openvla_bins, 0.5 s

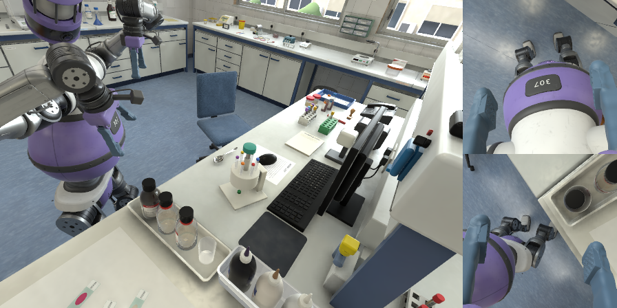R -283 -53 605, 6 51 86, -6 86 -50, 100. L -348 -318 867, -11 79 61, 10 61 -78, 100. Camera 1609, 11 -79 -61

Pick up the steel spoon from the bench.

173 147 160 175 129 111 255 128 128 128 128 128 128 255
